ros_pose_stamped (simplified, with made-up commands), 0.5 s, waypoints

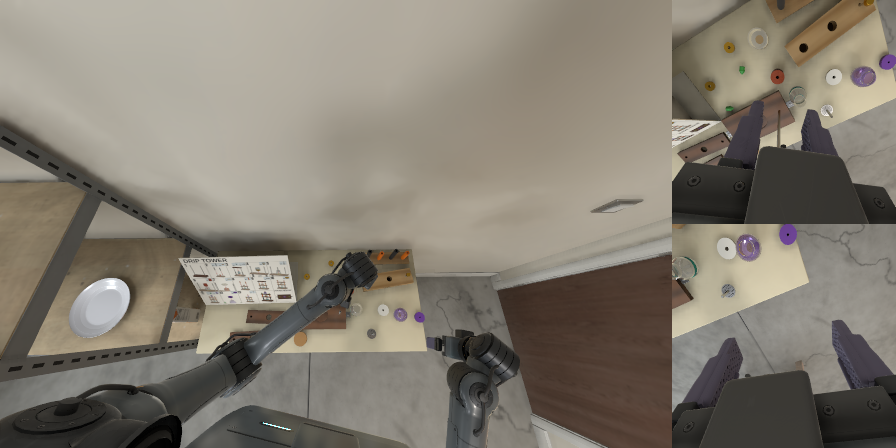R 222 -323 359, 0 0 -100, 0 -100 0, 94. L 378 -37 365, 15 -7 -99, -44 -90 0, 41. Base. Head 11 66. Camera 218 11 1108, 40 8 -91, 19 -98 0
right_pose: {position: {x: 0.2225, y: -0.3228, z: 0.3587}, orientation: {x: -1.000, y: 0.000, z: 0.000, w: 0.000}}
right_gripper: {position: 0.0940}
left_pose: {position: {x: 0.3779, y: -0.0366, z: 0.3646}, orientation: {x: 0.971, y: -0.226, z: 0.080, w: 0.019}}
left_gripper: {position: 0.0414}
base: {forward: 0.0000, left: 0.0000, turn_left: 0.000}
head: {pan: 0.193, tilt: 1.151}

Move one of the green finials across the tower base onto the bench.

right_pose: {position: {x: 0.2224, y: -0.3228, z: 0.3588}, orientation: {x: -1.000, y: 0.000, z: 0.000, w: 0.000}}
left_pose: {position: {x: 0.3643, y: 0.0041, z: 0.3024}, orientation: {x: 0.857, y: -0.489, z: 0.140, w: 0.081}}
left_gripper: {position: 0.0348}
base: {forward: 0.0000, left: -0.0002, turn_left: 0.000}
head: {pan: 0.191, tilt: 1.150}
